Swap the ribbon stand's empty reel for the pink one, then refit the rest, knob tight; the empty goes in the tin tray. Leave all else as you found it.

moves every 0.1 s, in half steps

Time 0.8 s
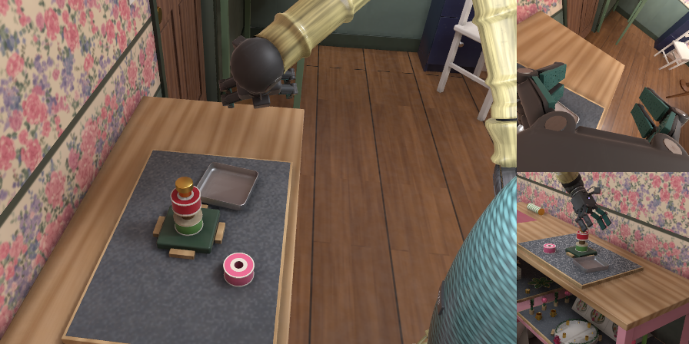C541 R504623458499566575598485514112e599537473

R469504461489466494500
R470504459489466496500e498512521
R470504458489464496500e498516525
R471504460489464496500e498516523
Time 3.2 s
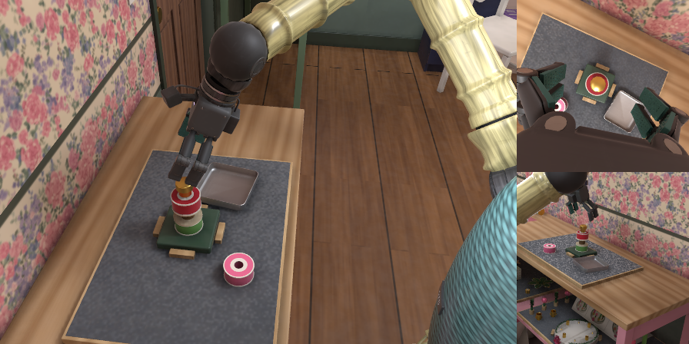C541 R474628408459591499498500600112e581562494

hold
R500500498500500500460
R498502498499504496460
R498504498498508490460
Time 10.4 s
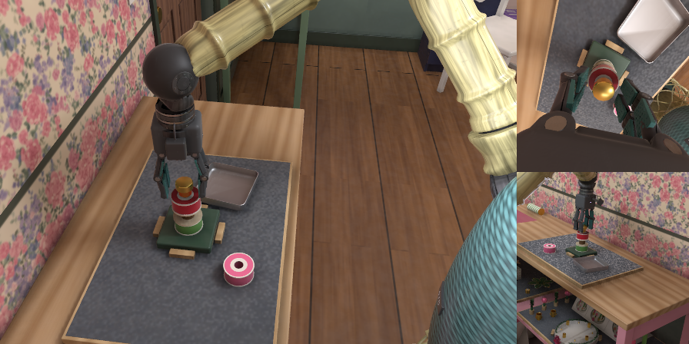C541 R472642406500600500600500497056e569551469

R500500502500604500500
R500500500500606500500e517456436
R500498498500606498500
R500498500500604498500
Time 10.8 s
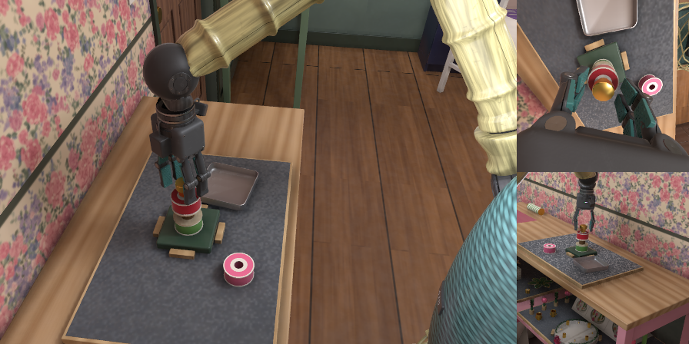C541 R472642406500600499575500433056e573541455

R500500500502604500500
R502500498502604500500e514466418
R502498498500604500500
R500498500500604500500
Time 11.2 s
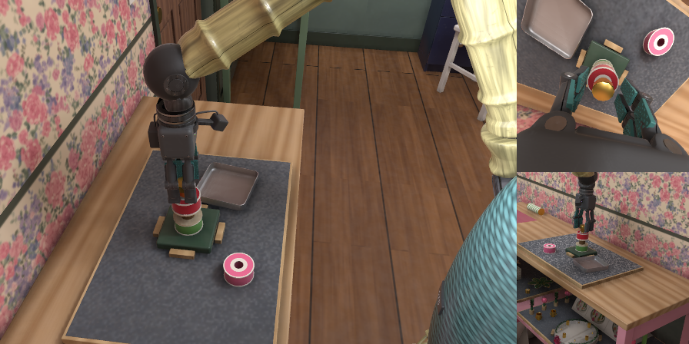C541 R472642406500600500495500400056e576533438

R500500500500604498500
R500500498500604498500
R500500500500604500500
R500498500502604500500e506494406
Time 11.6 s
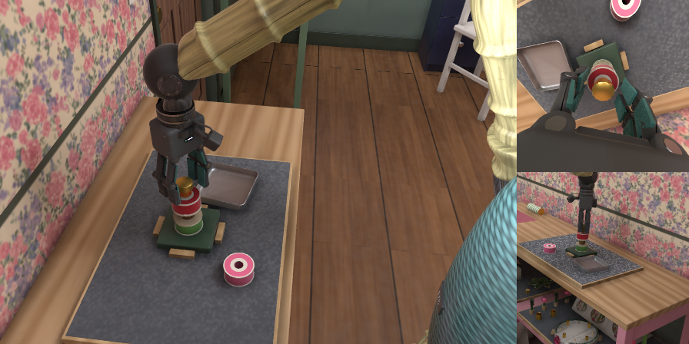C541 R472642406500600500425500434056e578529417

R500498500502604500500
R500500500500604500500
R500500500500598500468
R502500500500562500500e498506454
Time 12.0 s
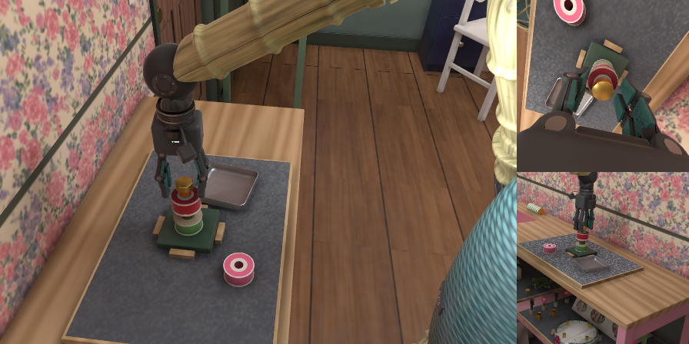C541 R472642406500600500400500501044e578530396

R500500500500516500500e500498512
R500500502500470500500e500494559
R500500502500440500500
R500500502500424500500
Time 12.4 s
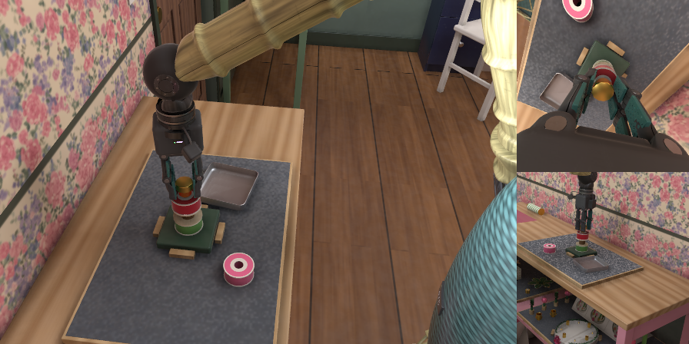C541 R472642406500600500403500476032e579529404

R498500500500410500500
R498500500498400500500e494504603
R498500500498396500500
R498500500498396500500
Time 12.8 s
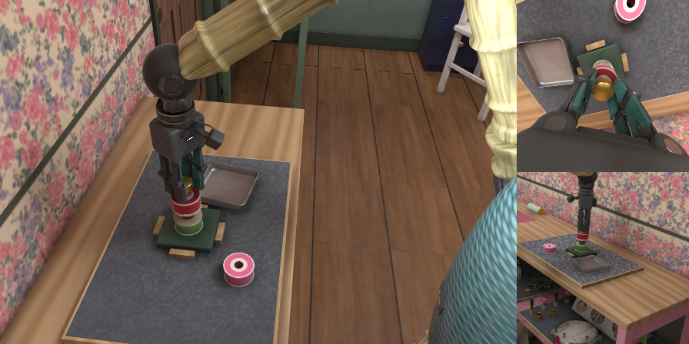C541 R472642406500600501445501416032e578530423

R498500500498396500500e489522601
R498500500498394500500
R498500500498394502500
R498500500498396502500
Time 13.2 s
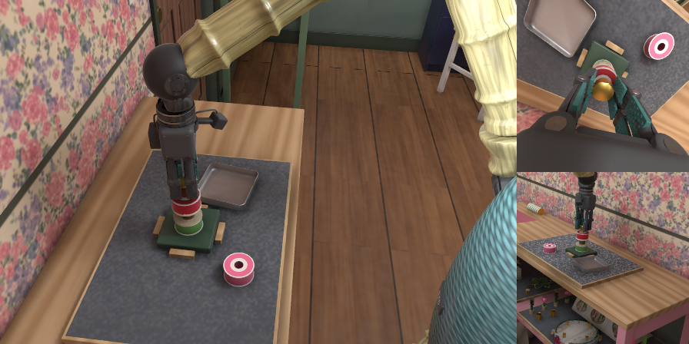C541 R472642406500600501511501401032e575535442

R498500500498396500500e483540590
R498500500498396500500
R498500500498396500500
R498500500498396500500e481548574
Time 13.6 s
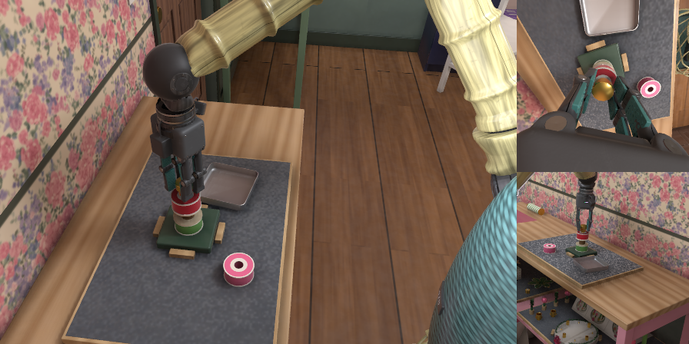C541 R472642406500600501583500445032e572543459

R498500500498396500500
R500500500498396500500e481552564
R500500500498396500500
R500500500498396502500
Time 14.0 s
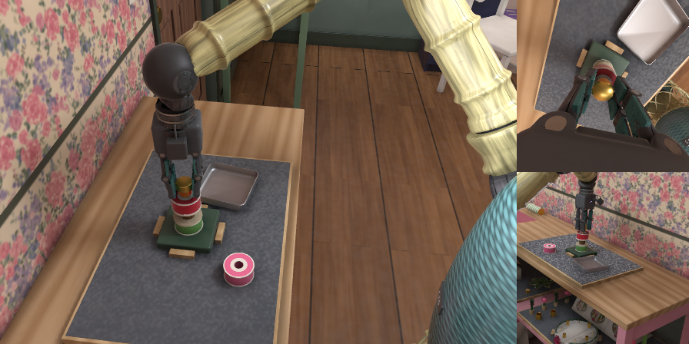C541 R472642406500600500598500520032e568554472

R500500500500396502500e480550548
R500500500500396502500
R500500500498398500500
R500500500498398500500e482550538
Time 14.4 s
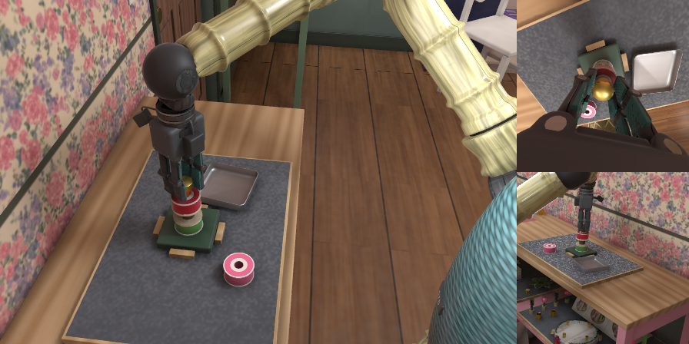C541 R472642406500600500556500583032e564564481

R500500500500396500500
R500500500500396500500e483548531
R500500500498398500500
R500500502498398500500
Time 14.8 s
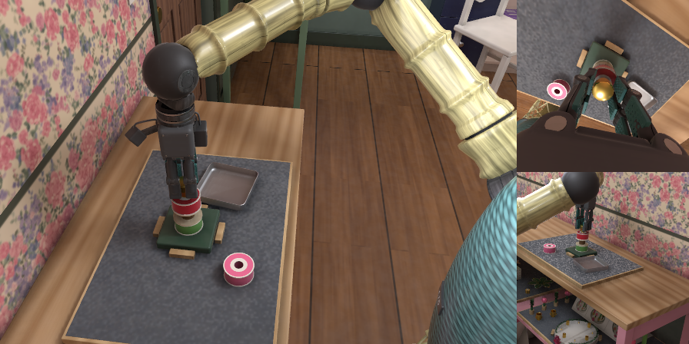C541 R472642406500600500481500598032e560574487

R500500502500396502500e486542523
R500500502500410502500
R500500502500450500500
R500500502500484500500
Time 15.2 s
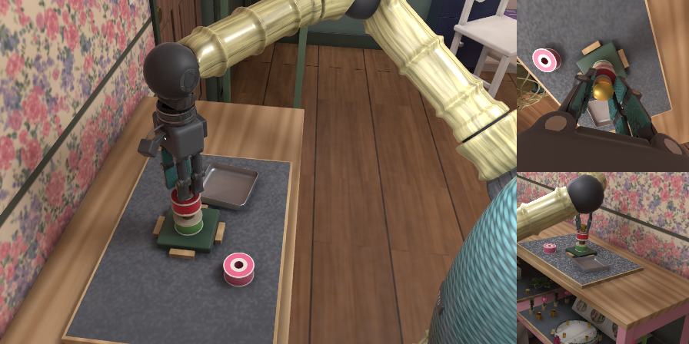C541 R472642406500600500435500576032e558580491

hold
hold
R500500500500500500500
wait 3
R500500500500500500500
hold
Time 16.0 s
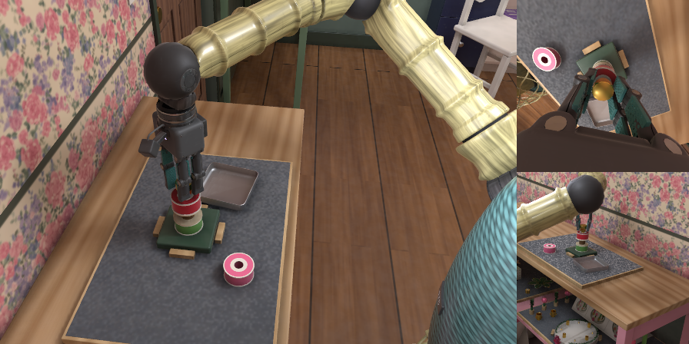C541 R472642406499600500434500575032e558581491

hold
hold
R500500500500502500524
R500500502500512500500
R500500502500548498500
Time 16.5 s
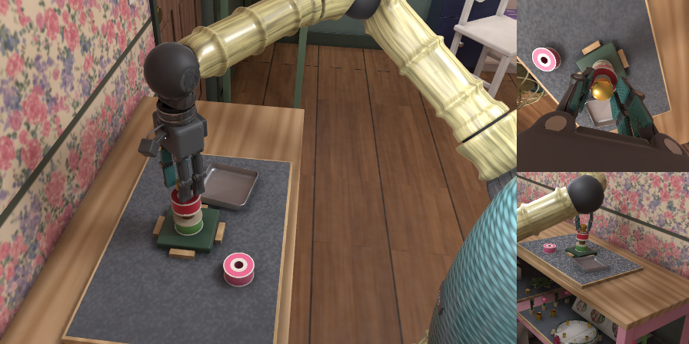C541 R472642406499600500436500577050e558580491

R500500498500586498500e509468482
R499500496500604500500
R500500498500608500500e516458477
R502498500500608498500
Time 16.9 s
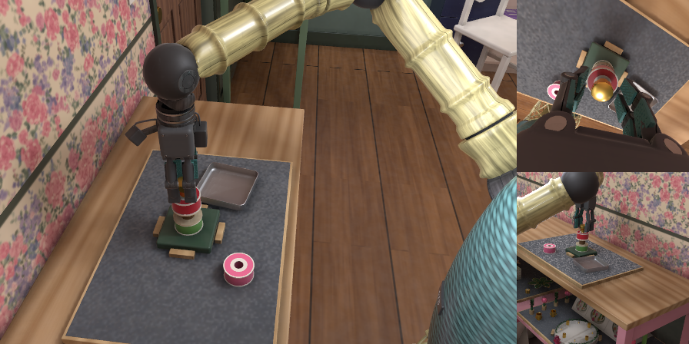C541 R472642406500600500503500600056e561572487

R500498500500608498500e516456473
R500498498500608500500
R500498500500608500500
R502498500500606500500e518454462
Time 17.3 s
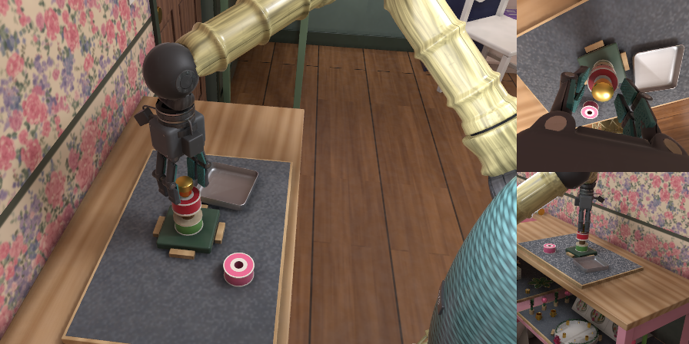C541 R472642406500600500575500566056e565562480

R500498498500606500500
R500500498500606498500
R502498498500608498500e518454450
R502498498500608500500
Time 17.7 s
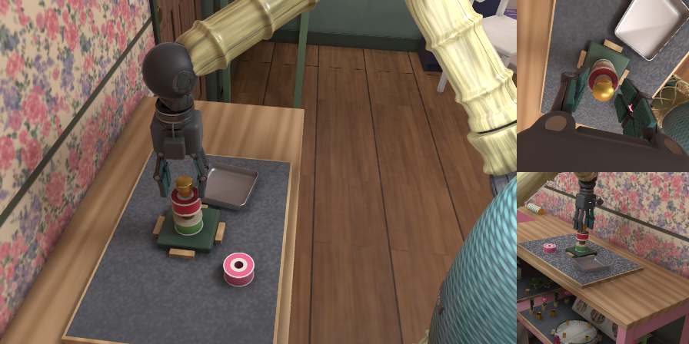C541 R472642406500600500600500491056e569552470

R500500502500606500500
R500498500500606500500e517454436
R500498498500608498500
R500500500500608498500
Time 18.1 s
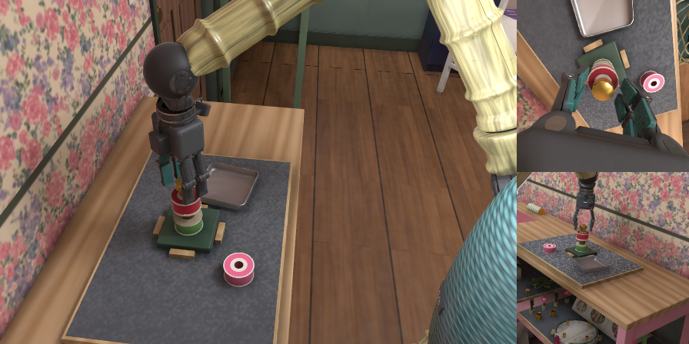C541 R472642406500600499562500421056e573541456

R500500500502606500500e516462420
R500498498502606500500
R500498500500606500500
R500498500500606500500
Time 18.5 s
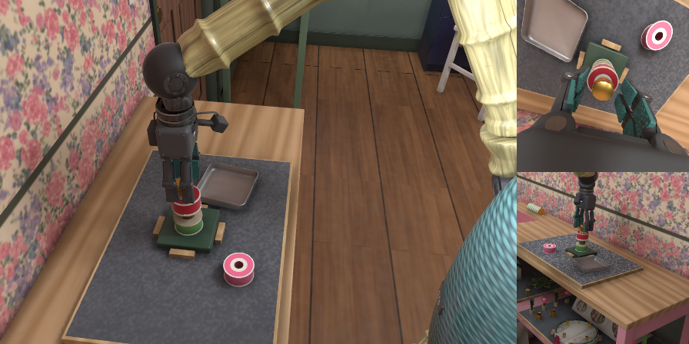C541 R472642406500600500486500401056e576533438

R502500500500608498500e510478409
R500500500500608498500
R500500500500606500500
R500500498502606500500
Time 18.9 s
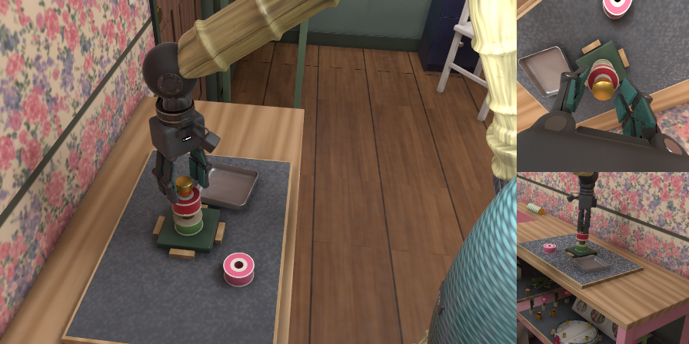C541 R472642406500600499418500443056e578529417

R502498498502606500500e503498402
R500500500500606500500
R500500502500600500468
R500500500500562500500e498508452
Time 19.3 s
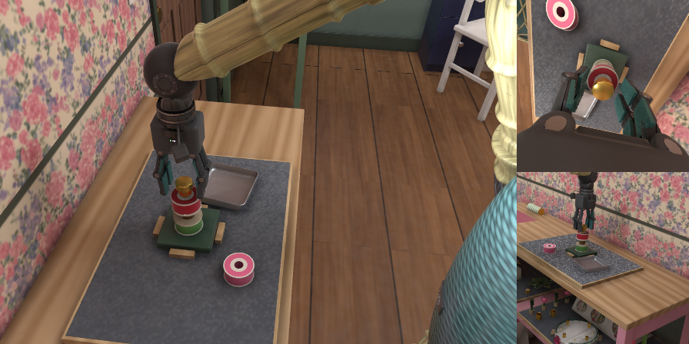C541 R472642406500600500402500518055e579530396

R500500498500516500500e500500510
R500500502500472500500e500494559
R500500502500440500500
R500500502500422500500
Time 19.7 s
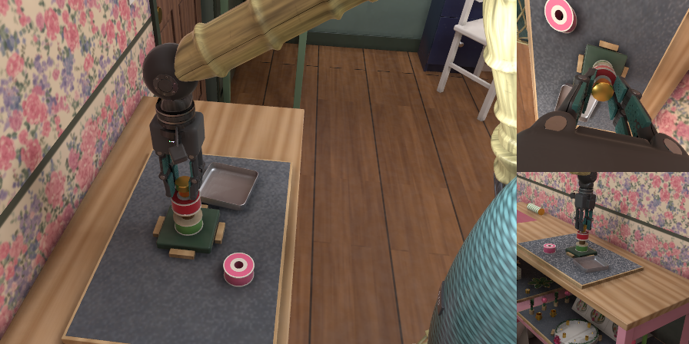C541 R472642406500600500400500506032e579529404

R500500502500408500500
R498500502500396500500e494504603
R498500502498392500500
R498500502498392500500
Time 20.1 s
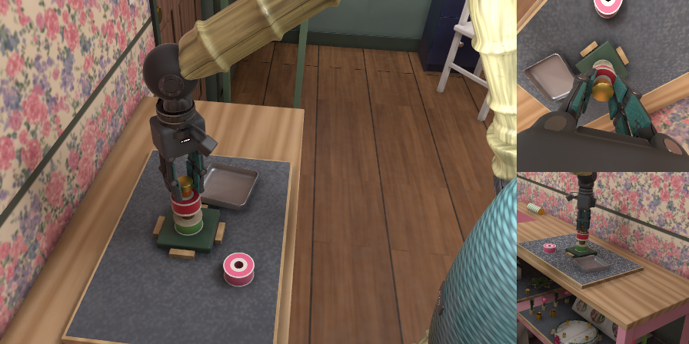C541 R472642406500600501422500437032e578530423

R498500500498392500500
R498500500498392502500e487528602
R498500500498392502500
R498500500498390500500
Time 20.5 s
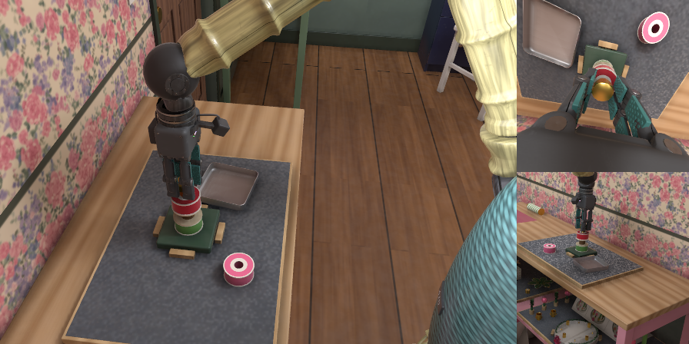C541 R472642406500600501482501402032e576535443

R498500500498390500500e482544593
R498500500498392500500
R498500498498392500500
R498500498498392500500e479552577
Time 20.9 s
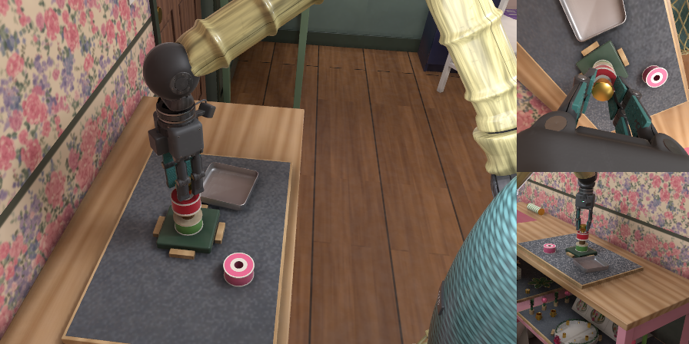C541 R472641406500600501559501420032e572544460

R498500498498392500500
R498500498498392500500
R498500498498390500500e480554558
R498500498498390500500
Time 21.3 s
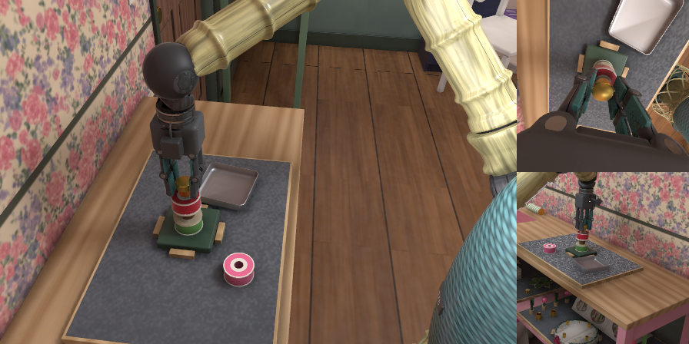C541 R472641406500600501599500488032e568555473

R500500498498392500500e480554550
R500500498500392500500
R500500498500392500500e481550540
R500500500498392500500
